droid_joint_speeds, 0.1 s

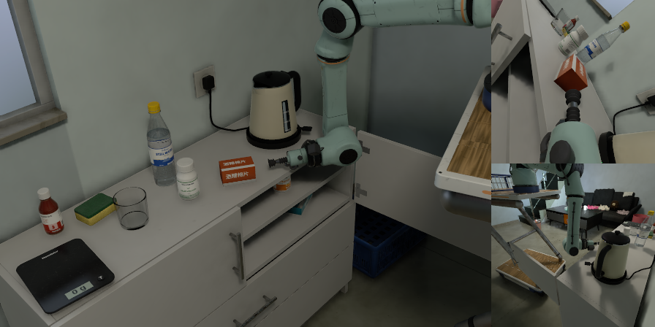R joints 14 95 -12 80 129 91 -54, 820 -83 695, 78 61 -10, 33 -28 90, 0. Camera 254 963 1430, 44 -73 -52, -87 -49 -6

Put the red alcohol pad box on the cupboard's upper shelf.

[-0.11, 0.07, 0.02, -0.40, -0.09, -0.20, 0.25, 1.00]
